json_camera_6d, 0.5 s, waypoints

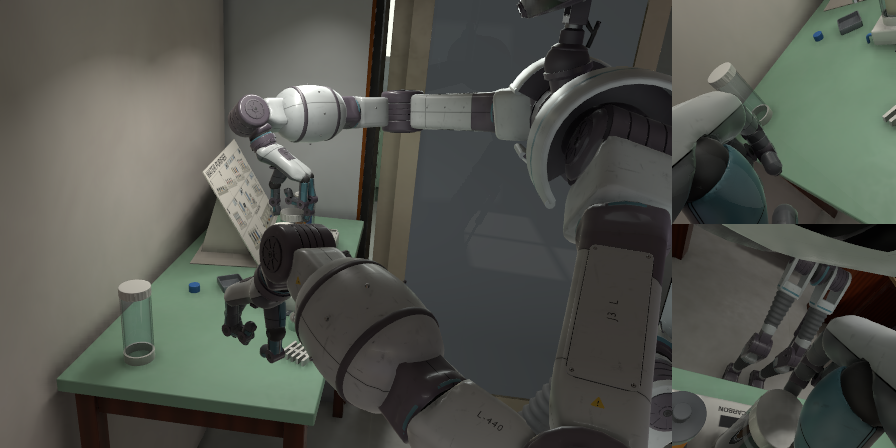R -109 -31 1388, -6 94 34, 89 20 -40, 39, tips 21 17 153, 21 98 154, 9 54 92. L -136 211 939, -6 94 34, 74 27 -62, 18, tips 24 -31 133, 25 -86 136, 9 -54 93. Base. Camera 663, 6 -94 -34
{"right": {"position": [-0.109, -0.031, 1.388], "rotation": [0.446, -0.280, 0.850, 0.893, 0.205, -0.401], "gripper": 0.039, "thumb": [0.021, 0.017, 0.153], "index": [0.021, 0.098, 0.154], "middle": [0.009, 0.054, 0.092]}, "left": {"position": [-0.136, 0.211, 0.939], "rotation": [0.671, -0.219, 0.708, 0.739, 0.272, -0.616], "gripper": 0.018, "thumb": [0.024, -0.031, 0.133], "index": [0.025, -0.086, 0.136], "middle": [0.009, -0.054, 0.093]}, "base": [0.000, 0.000, 0.000]}

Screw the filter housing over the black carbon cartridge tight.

{"right": {"position": [-0.107, -0.031, 1.390], "rotation": [0.453, -0.298, 0.840, 0.890, 0.205, -0.407], "gripper": 0.032, "thumb": [0.021, 0.023, 0.153], "index": [0.021, 0.093, 0.154], "middle": [0.009, 0.054, 0.092]}, "left": {"position": [-0.136, 0.211, 0.939], "rotation": [0.671, -0.220, 0.708, 0.739, 0.272, -0.616], "gripper": 0.018, "thumb": [0.024, -0.031, 0.133], "index": [0.025, -0.085, 0.135], "middle": [0.009, -0.054, 0.093]}, "base": [0.000, 0.000, 0.000]}
